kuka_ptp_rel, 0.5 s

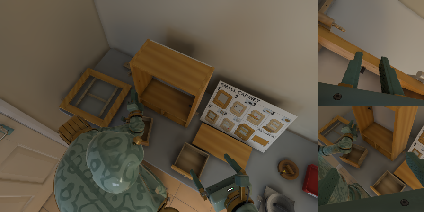R joints 82 78 -12 131 -76 98 -26, 276 -223 551, 37 73 -58, 91 -42 5, 110. L joints 3 19 -38 130 -36 -117 33, 398 292 223, 66 75 -3, -21 23 95, 28. Torso joints 358. Base. Camera 110 -162 1181, 31 28 -91, 67 -74 -1

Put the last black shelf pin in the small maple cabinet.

R: PTP_REL {A1 -0.32, A2 0.19, A3 0.16, A4 0.03, A5 0.14, A6 -0.16, A7 -0.13}
L: PTP_REL {A1 -5.92, A2 10.31, A3 28.36, A4 2.23, A5 31.84, A6 14.17, A7 0.73}
